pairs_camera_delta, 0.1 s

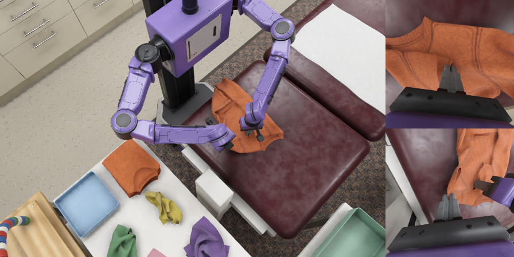R 146 62 1240, 26 18 95, 68 -73 -5, 5. L 256 15 1331, 3 40 92, -99 11 -1, 4. Base. Camera 2024, -4 -40 -92

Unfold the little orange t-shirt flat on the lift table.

R: position x=+0 y=+0 z=+0 grip=+1 | L: position x=+5 y=-5 z=-3 rotation rx=+0.0 ry=-0.2 rz=-0.5 grip=+2 | base forward=+0 left=+0 turn_left=+0.0
